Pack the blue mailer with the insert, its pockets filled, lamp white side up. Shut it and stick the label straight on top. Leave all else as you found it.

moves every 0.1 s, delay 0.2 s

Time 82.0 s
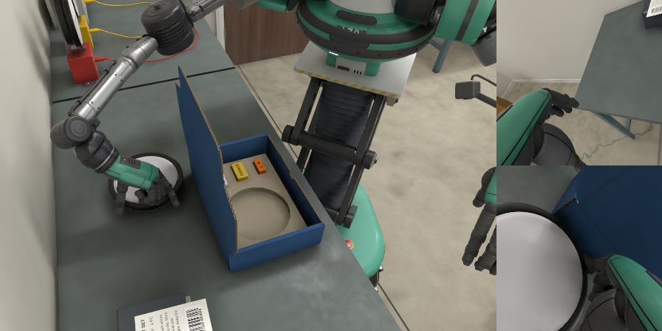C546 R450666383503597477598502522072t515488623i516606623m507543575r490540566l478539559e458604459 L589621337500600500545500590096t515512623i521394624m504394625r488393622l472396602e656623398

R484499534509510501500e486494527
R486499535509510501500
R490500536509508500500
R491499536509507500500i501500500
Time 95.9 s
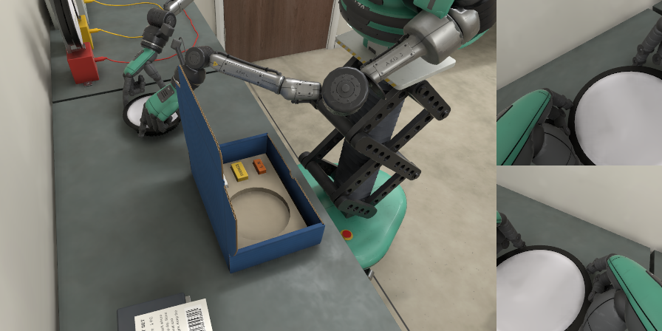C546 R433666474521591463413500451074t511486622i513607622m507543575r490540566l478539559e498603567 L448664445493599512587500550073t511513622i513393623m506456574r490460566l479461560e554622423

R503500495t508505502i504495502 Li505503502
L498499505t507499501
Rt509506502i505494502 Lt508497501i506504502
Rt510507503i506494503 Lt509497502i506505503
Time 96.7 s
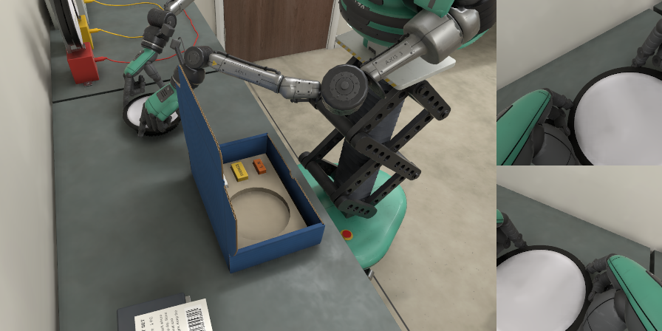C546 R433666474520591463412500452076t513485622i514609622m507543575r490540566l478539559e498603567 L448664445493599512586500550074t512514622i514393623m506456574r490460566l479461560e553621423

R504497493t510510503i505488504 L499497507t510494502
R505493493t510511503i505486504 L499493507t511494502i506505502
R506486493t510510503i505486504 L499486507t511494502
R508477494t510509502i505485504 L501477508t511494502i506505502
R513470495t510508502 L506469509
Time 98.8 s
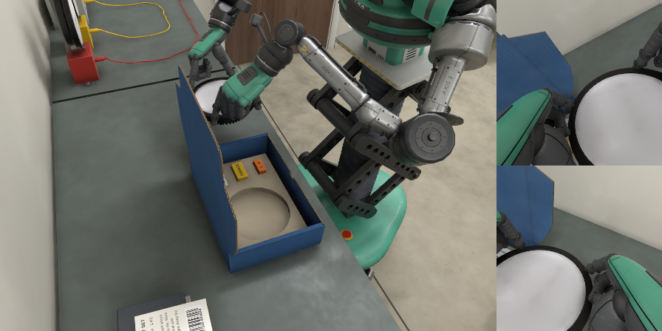C546 R482643456519591463412500453076t512484620i514607623m507543575r490540566l478539559e499597574 L497641428493599512587500549071t515513622i515398624m506456574r490460566l479461560e587628392

R527496450499498499500 L518496461500502500500t504495501
R526496450t502509503e494504448 L517496460t506495501e535482483
R525496449499499500500t506509503i508485504e497502447 L516497460500503500500t506495501i506511503
R525495449499499500500t505509503e501502446 L514497459t507496501i507511503
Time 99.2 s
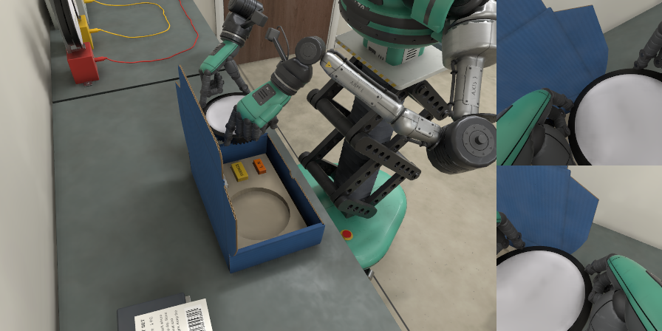C546 R491642438520591463411500454077t513483620i514606623m507543575r490540566l478539559e494601556 L505640410493599512587500549070t512513622i514398624m506456574r490460566l479461560e602623383

R524496449499499500500t507509503e505502447 L513497459500504501500
R522496449499499500500e508501447 L511497458500505501500
R521497449499500500500i508486504e511500447 L508498458500505500500
R519499450499501499500t504510504e515500449 L506500459500506500500
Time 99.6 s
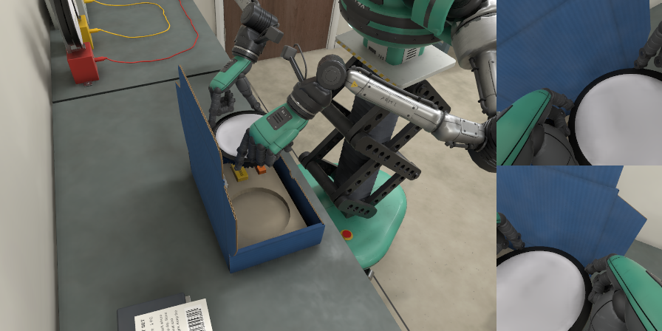C546 R497641420518591463410500456076t512483619i515605623m507543575r490540566l478539559e494602535 L512639391493599512588500547070t512512622i515398625m506456574r490460566l479461560e616615378

R517500452499501499500e518499452 L504501461500506501500
R516503457499501500500t506509503e519500458 L504505466500505501500
R515508464499500500500t506509503 L503510474500505500500
R512511473499499500500t502510503 L501513483
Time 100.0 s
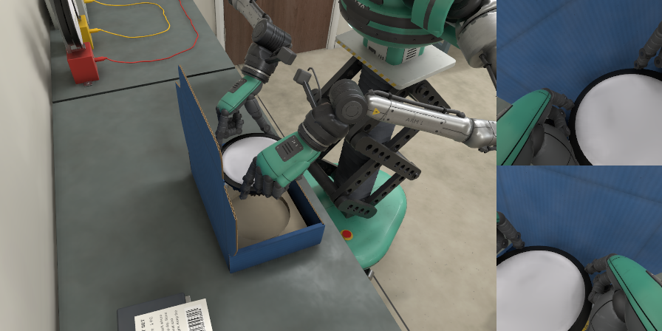C546 R501641402517591462408501461076t512483620i515605623m507543575r490540566l478539559e499602516 L514640372494599512591500543070t513513622i515398625m506456574r490460566l479461560e623608376

R509513482t504510504 L499514493
R508511489499498500500t506509504 L498512500
Rt505509504 L498506505
Rt507510503
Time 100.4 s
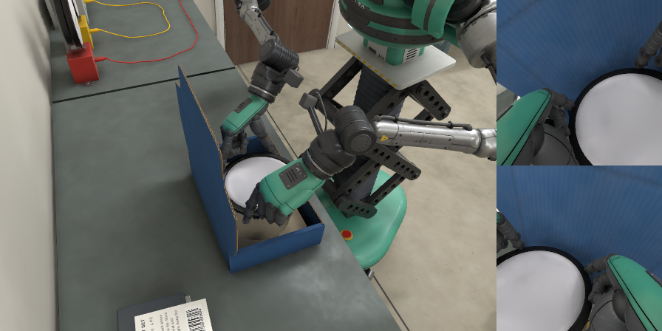C546 R503647393515591462407500464076t512483620i515605623m507543575r490540566l478539559e504603506 L515645363495599513591500540070t513513622i515398625m506456574r490460566l479461560e624608376

Rt506510503
Rt502510503
Rt506509503
Rt504509503
Rt507509503
Rt502510503
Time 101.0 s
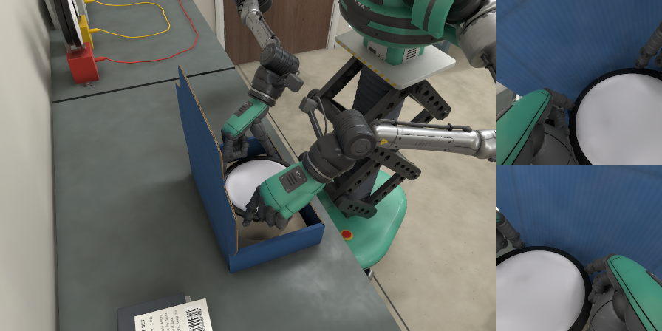C546 R503648393515591461407500464076t512483620i516605623m507543575r490540566l478539559e505604506 L516646363495599512591500540070t513513622i516398625m506456574r490460566l479461560e624608376

Rt507509503
Rt502509503
Rt507509504
Rt502509503
hold
R506501495t503510503 L497503507i505510503
R506507496498497500500t508509504 L497508507500503500500
R505514496 L496514508499503500500
R503519497497497500500 L494518509499502500500
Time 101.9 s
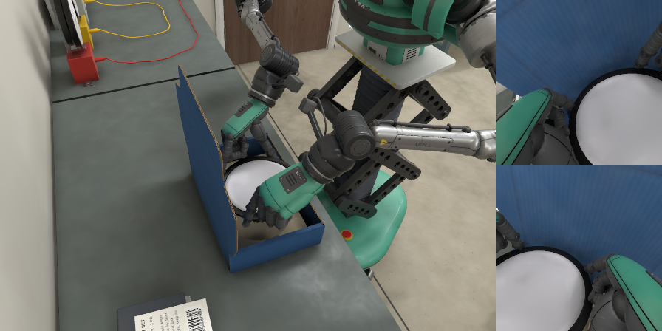C546 R503649393515591461407500464076t511484620i515606623m507543575r490540566l478539559e505604506 L515647363495599512591500540070t513513622i516398625m506456574r490460566l479461560e624608376

R502520497t505510503 L494520509499502500500
R503518496497497500500t502510503e502507500 L495519509499502500500
R505515496t506510503i506486504e502505499 L496516508498502500500
R506513496498497500500t505510503e503505500 L497514508
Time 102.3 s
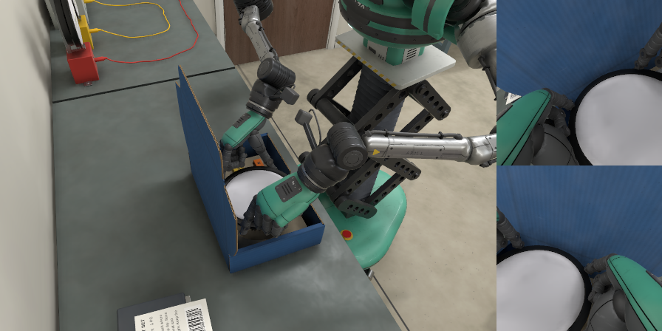C546 R502657393515590459407499464076t513483620i516605624m507543575r490540566l478539559e506609507 L514654363495599510592501540070t513513622i515398625m506456574r490460566l479461560e624611377

R506511496498497500500t507509503 L498512508
R506508495t506509503 L498511508
R506505495t504509503 L498508508
Rt505509503
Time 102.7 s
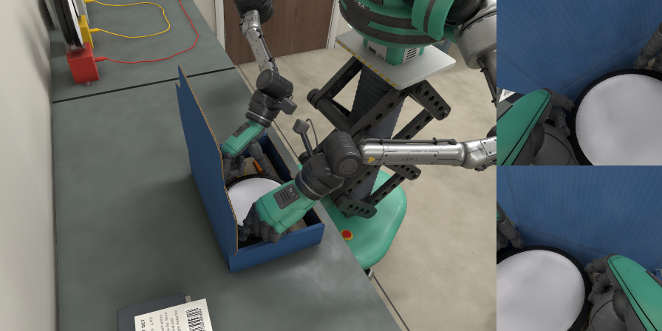C546 R502663394515589457407498464076t513483620i516605624m507543575r490540566l478539559e506611508 L514659363495600508592501540070t513513622i515398625m506456574r490460566l479461560e623613378

R506498495t502510504
L498500508500502500500
Rt505510504
Rt508509503 Lr500499500
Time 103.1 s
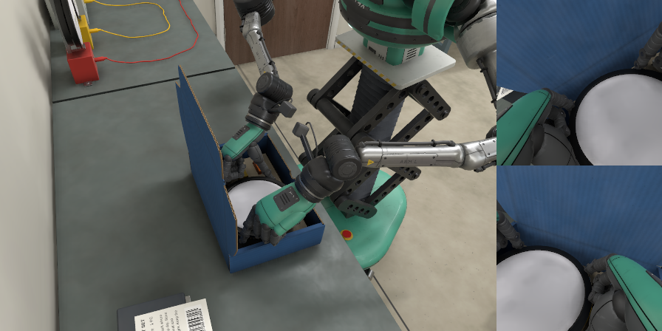C546 R502664394515589457407498464076t512483620i515605624m507543575r490540566l478539559e507612508 L514661363495600508592502540070t513513622i515398625m506456574r490460566l479461560e623614378

L497501507
Rt502510503
Rt506510503
Rt504510504
Rt505509503
hold
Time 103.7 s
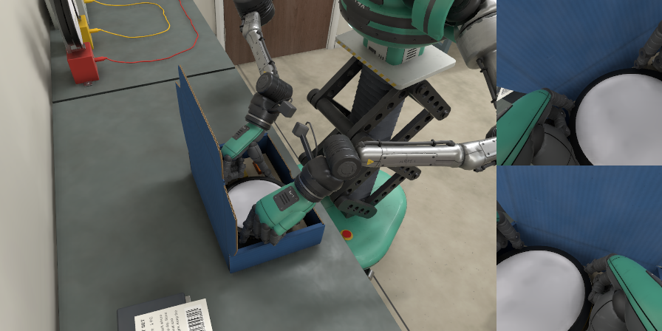C546 R502664394515589457407498464076t512483620i515605624m507543575r490540566l478539559e507612508 L514661363495600508592502540070t513513622i515398625m506456574r490459566l479461560e623614378

Lr500501500
Rt507509503 L498500507
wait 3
R504497501 L499500503
R502497506t506510504 L501500499r500499500
R500497509t501510504i505486504 L502500496
R498498511t503509503 L503500493
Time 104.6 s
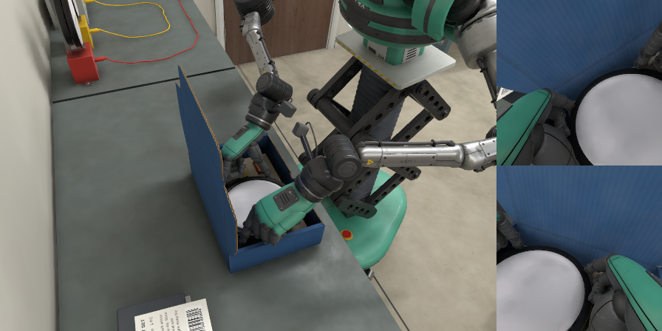C546 R502664394515589457407498463076t514483620i516605624m507543575r490540566l478539559e506612508 L514661363495600508592502539070t514513622i516398625m506456574r490460566l479461560e623614378

R497499512i503492502 L503500491i502505501
R496500512t500499501i502496501 L504500491i498498499
R497499508t496496500i500499500 L503500494i495489497
R498499504t498496500i495510498 Lt498502501i495488497
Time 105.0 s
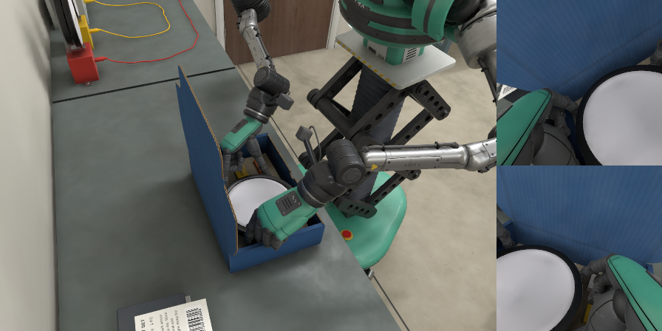C546 R501664399516589457408498462060t518492623i521593627m507543575r490540566l478539559e504613513 L515661361495600508592502538062t517509623i521408628m506456574r490460566l479461560e624613378

Rt499497499i496513496 Lt497503500i497491497
R500498500i497513496 L501498499
R499488500i496509497e496492500 L500488499
R500475500i497503499e494486500 L500475500t499501500
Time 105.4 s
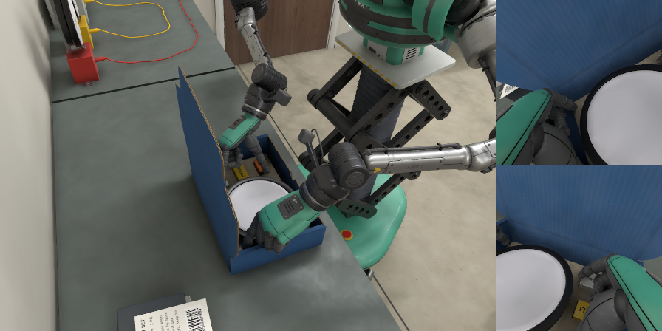C546 R500663401516589457408498461068t515488623i519599626m507543575r490540566l478539559e503613516 L515661359495600508593502538070t517511623i516396624m506456574r490460566l479461560e624612378

R500463500i498499500e493482500 L500463501
R500458501e493482500 L500457500
R500462501e494484500 L499461500
R500471500e496487499 L499470500
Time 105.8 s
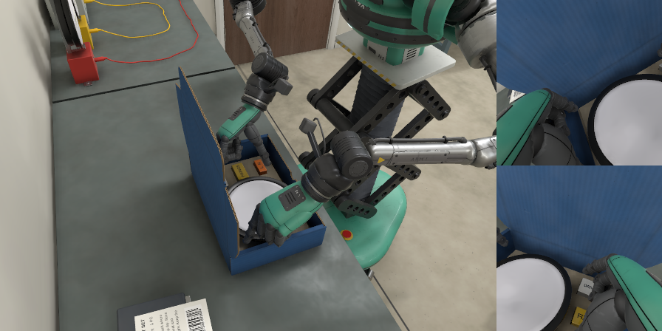C546 R500655401516589457408498462072t515488623i515607623m507543575r490540566l478539559e501608516 L516652359495600508592502538070t515513623i516399625m506456574r490460566l479461560e625609377

R500483499 L500483500
hold
hold
hold
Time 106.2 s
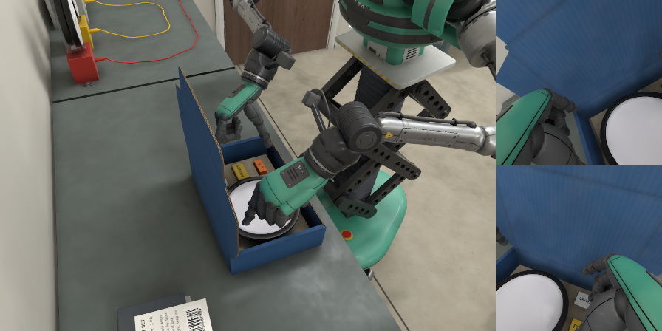C546 R500642401516589457408498462071t515488623i515605623m507543575r490540566l478539559e499603515 L516640359495600508592502538069t515512623i516399625m506456574r490460566l479461560e624606375

hold
B500501500
B497506498
B493515496
B488526494
R504499498 B485534492
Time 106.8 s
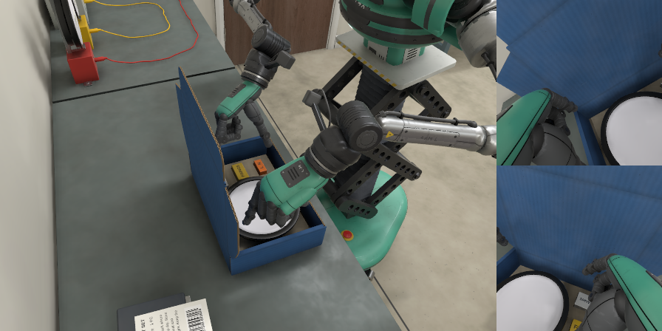C546 R500642400516589457408498462071t515488623i515605623m507543575r490540566l478539559e500603515 L516640359495600508593501538069t515512623i516399625m506456574r490460566l479461560e624606375

B483538491
B483538491
B485535492
B488528493
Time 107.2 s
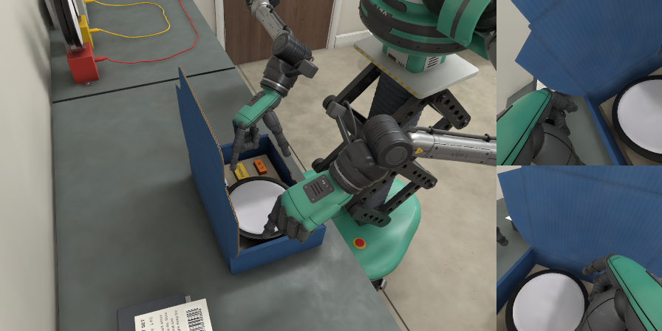C546 R511642392515589457407498464071t515488623i515605623m507543575r490540566l478539559e511603508 L525640350495600508593502536069t515512623i516399625m506456574r490460566l479461560e632606365

B492519495
B496509497
hold
hold
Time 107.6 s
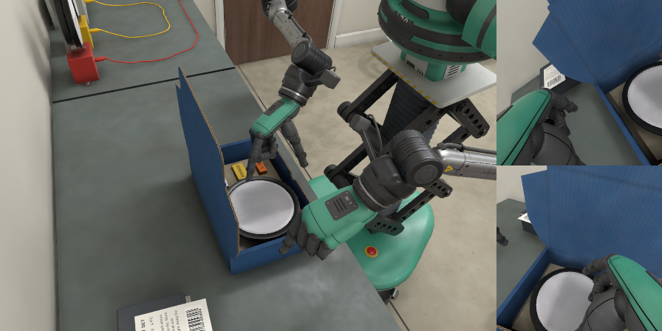C546 R518642386514589457406498466071t515488623i515605623m507543575r490540566l478539559e521603502 L532640344495599509594502534069t515512623i516399625m506456574r490460566l479461560e639606356

hold
hold
hold
hold
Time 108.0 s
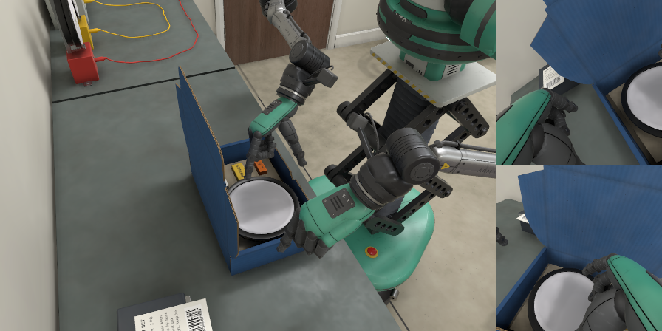C546 R517642387514589456406498466071t515488623i515605623m507543575r490540566l478539559e521603501 L531640345496600508594501534069t515512623i516399625m506456574r490460566l479461560e639606356

hold
hold
hold
hold
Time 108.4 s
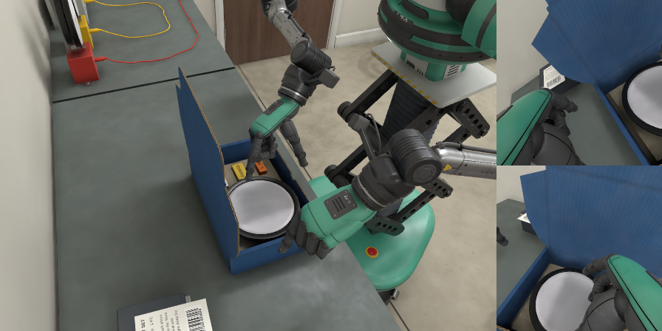C546 R517642387514589456406498466071t515488623i515605623m507543575r490540566l478539559e521603501 L531640345495600508594501534069t515512623i516399625m506456574r490460566l479461560e640606356

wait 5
Lm500500502
Li502495499m499497518r500502510l501501503
Li504495499m498478541r499493535l501501520
Li505496499m498456545r495462553l498482543
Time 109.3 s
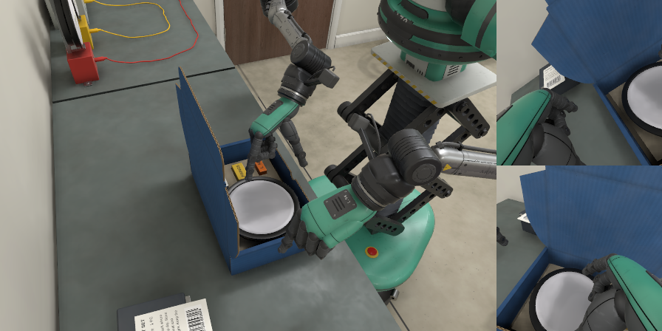C546 R517642387514589456406498466071t515488623i515605623m507543575r490540566l478539559e521603501 L531640345495600508594501534069t515512623i516399625m506457576r490460566l479462560e639606356

Lm499446532r498438544l492448543
Lm500459512r499442520l492436521
Lm500477501r501472503
Lm500490499r500487498l500482495
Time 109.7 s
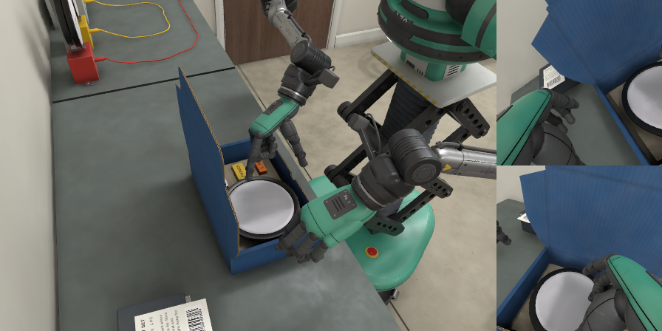C546 R517642387514589456406498466071t515488623i515605623m507543575r490540566l478539559e521603501 L531640345495600508594501534094t515512623i521396625m504409626r487415623l474430609e639606356

Ll501495498
Ll500497499
Ll500497498
Ri502500500m499501511r500499505l501500501
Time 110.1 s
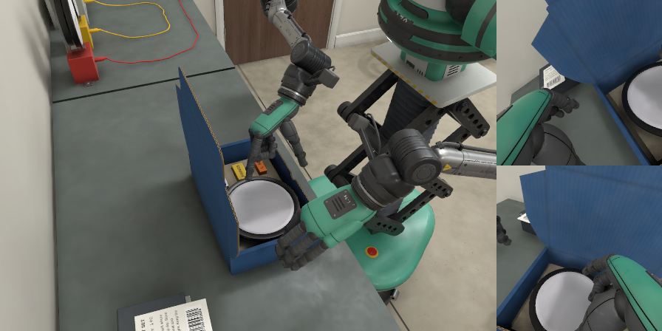C546 R517642387514589456406498466071t515488623i515605623m507543575r490540566l478539559e521603501 L531640345495600508594501534096t515512623i521396625m504394625r487394622l472399604e639606356

Ri504500500m498514534r499502527l502498514
Ri505501501m498537547r497529551l499510538
Rm498557537r497557549l493541547
Rm500543517r499557528l491562530
Ri501499500m500525502r500537506l494554505
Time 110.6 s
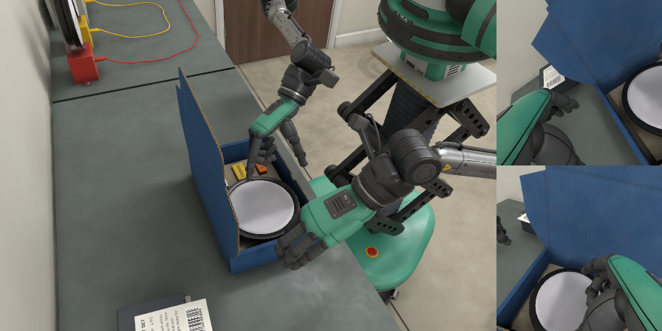C546 R517642387514589456406498466078t515488623i519606624m505555608r489542595l480537576e521603501 L531640345495600508594501534096t515512623i521396625m504394625r487393622l473399604e639606356

Rm500513499r501519498l499526495
Rm500508500r500510499l501511495
Rr500506499
R498495502500500501500t500511502i500490502m500491501r500494500l500499501 L499496500500500501500t500495502i500505501m500505500r500505500l499505503
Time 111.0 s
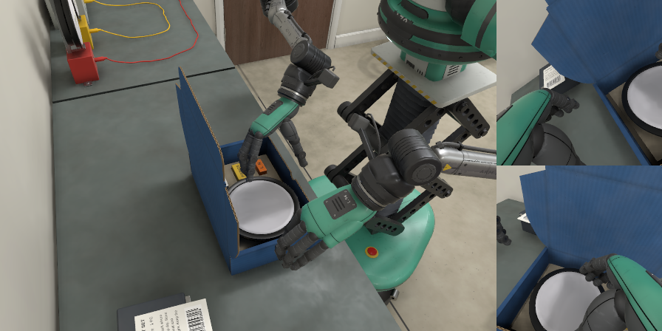C546 R517642387514589456406498466096t515488623i521605624m504602625r488601623l471600605e521603501 L531640345495600508594501534096t515512623i521396625m504394625r487393622l473399604e639606356

R493485505500501504500t500516502i500484502m500488500r500488500l500493504 L497489499500500503500t500490502i500510501m500510500r500510500l500510505
R487473508499501508500t500516501i500484501m500489500r500489500l500492504 L494480499500500505500t500488501i500510500m500512500r500511500l500511505
R484462512498501511500t500512500i500489500m500489500r500489500l501492504 L491472498501500507500t500488500i500506499m500512500r500511500l500511502
R482456515497502512500t500511500i500489500m500488500r500489500l501492503e491479515 L489464498500500509500i500507499m500512500r500512500l500510501
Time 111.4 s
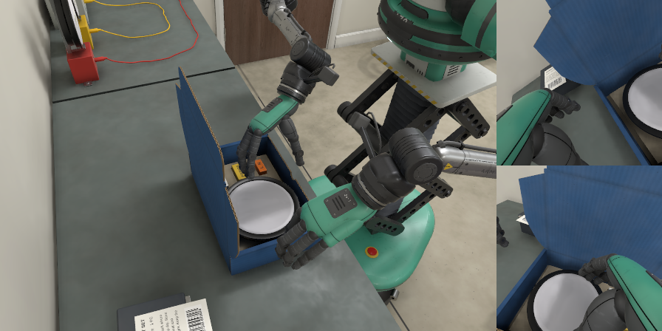C546 R516640388512589456406496466086t515496624i521596626m504598626r488599622l472600604e521602502 L530638344494599509594503534093t515508624i521402627m504399625r487398622l472404607e640606356

R483453517497501512500t500507500i500495500m500488500r500489500l500490502e491477517 L489458497500499510500i500510500m500512500r500512500l500504500
R486453517496500512500t500506500i500495500m500495500r500495500l500492501e492480519 L490454497499498510500t500498498i500511500m500511500r500511500l500502500
R491455518494498512500i500497500m500495500r500495500l499498500e493484522 L491451496498496509500t500492500i500504500m500505500r500505500l500501500
R492457517494498511500t500507499i500495499m500498499r500496500l499498498e494486523 L488450497498496509500t500495500i500504500m500503500r500503500
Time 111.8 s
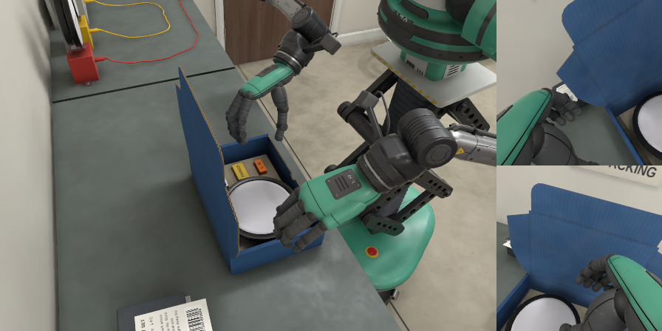C546 R509623393497588453407480468057t515511625i521582626m504584626r488586622l473588610e517594508 L526624344482598509593514534067t515496625i521413626m504414625r487414622l473417609e638605355

R489459516495498510500t500499500i500499500m500498500r500499500l499504498e495486520 L484450501498497510500t500495500
R482461512497499509500t500506500i500496500m500497500r500499500l500501498e496485517 L477455506498498510500t500496500
R472465508500500508500t500498500i500501500m500499500l500500499 L470461513498500510500t500498500m500501500
R464467504503501508500 L464468518499502511500t500490499i500506499m500503499
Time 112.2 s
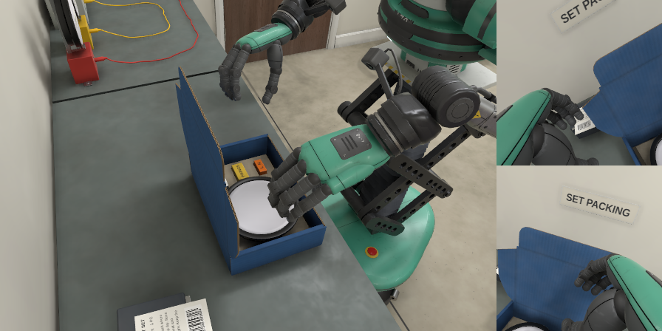C546 R504605400484583446413463468048t515516624i521578625m504580625r488581622l473582610e515587517 L520604342469595505588527538055t515490624i521420626m504420625r487419622l473418609e633603354

R458473501505503508500 L461476521499504511500t500498500i500501500m500501500
R457479499505504508500 L459485523500504511500i500499500m500499500
R458491498506504507500e502489491 L460496523500504511500
R465504498505503506500e502495493 L468509519500504509500m500499500
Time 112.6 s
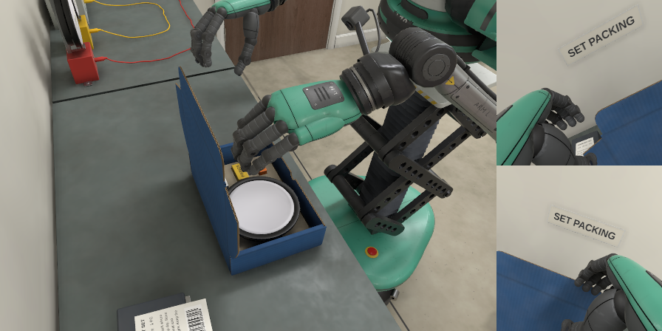C546 R490592402474582449417454468049t515515624i521579625m504579625r488581622l473582609e515581518 L506590349455589505584540536045t515483624i521424625m504422625r487420622l473418609e619605356

R478515499503502504500e500503496 L481518512500503506500
R491517499 L493519505
R498511500 L499512502
R500501500 L500500500
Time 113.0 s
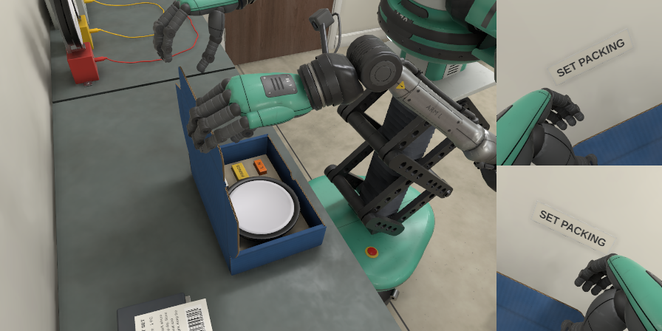C546 R475592402466583456420450468050t515514624i521579625m504579625r488581622l473582609e515579516 L493591357445583508581550531049t515485624i521421626m504421625r487420622l473418609e611609360

hold
hold
hold
R500503500t500502500i500498500m500498500r500498500l500497500 L500502499t500498500i500502500m500502500r500502500l500502500
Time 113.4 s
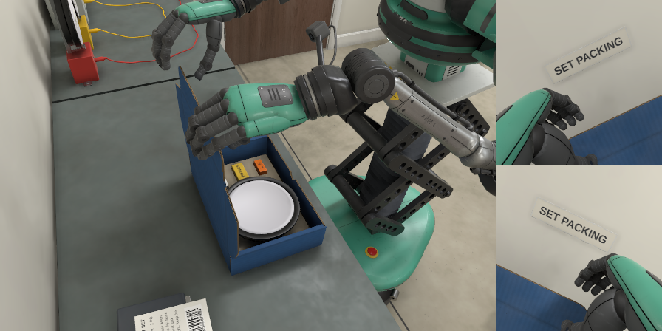C546 R475594402465583457420450468050t515514624i521579625m504579625r488581622l473582609e515580516 L492594357445583508580551531049t515486624i521421626m504421625r487420622l473418609e611611360

R500506499t500508500i500493500m500493500r500492500l500492500 L501504499t500492500i500508500m500508500r500508500l500507500
R500509499t500512500i500488500m500488500r500488500l500488500 L502505500500499500500t500488500i500512500m500512500r500512500l500511500
R500509499t500511500i500489500m500488500r500488500l500489500 L502505500t500488500i500512500m500512500r500512500l500511500
R500508500t500501500i500499500m499500500r500494500l500496500 L501504500t500495500i500506500m500505500r500506500l500504500
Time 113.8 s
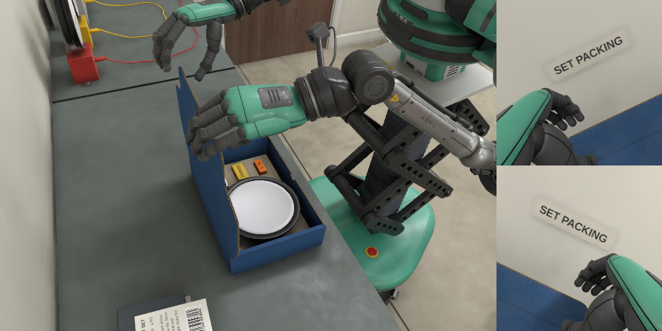C546 R475596402465583457420450468045t515516624i521577625m504577625r488578622l473578609e515581516 L492595357445583508580551531045t515483625i521424626m504423625r487422622l472421609e611612360

R500505500t500504499i500498500m500499500r500495500l500497500 L500503500t500496500i500504500m500504500r500504500l500505500
R500503500t499500500m500498500l500498500 Lt500499500m500501500
Rt500503500i500496500m500495500 Lt500492498i500505499m500503499
Rt500503500i500497500 Lt500498500i500501500m500501500
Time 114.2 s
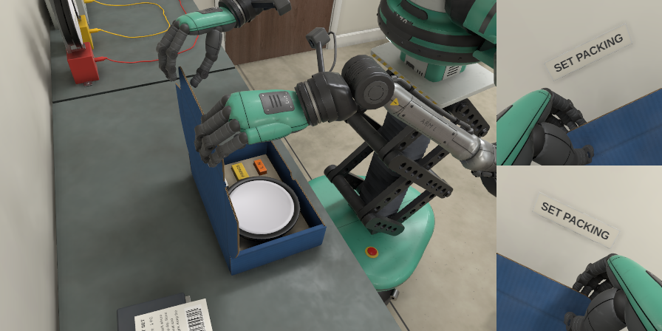C546 R475599401465583456420450468030t515524624i521569625m504570625r488567622l472569609e515583516 L493597357445583507580551532024t515473625i521434626m504434625r487433622l472430609e612613360

Rt500501500i500499500m500499500r500497500l500497500 Lt500498500i500503500m500503500r500503500l500503500
Rt501507498i500497499m500498499r500496500l500495500 Lt500498500i500504500m500504500r500506500l500505500
Rt500503500i500496500m500495500r500495500 Lt500496500i500505500m500505500l500506500
Rt500508500r500496500l500495500 Lm500505500r500505500
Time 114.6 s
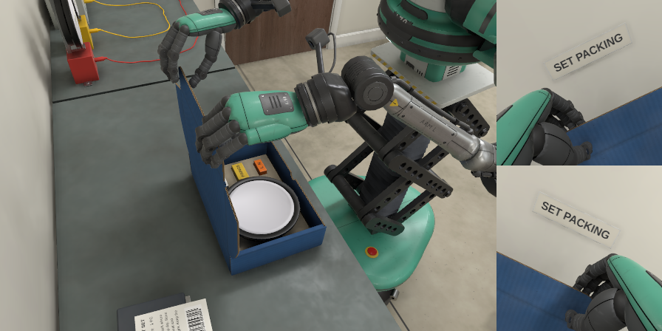C546 R475599401465583457420450468022t515528624i521565625m504565625r488564622l472566609e515583515 L493597357445583507580551532017t515469624i521437625m504436625r487435622l472434609e612613360

Rt499501502m500496501l500497500 Lt500497500
Rt500502501i500496500m500496500 Li500502500m500501500
Rt500499500i500499500m500499500 Lt500493498i500505498m500501499
Rt501509497i500496499m500497499 Lt500499500i500501500m500501500
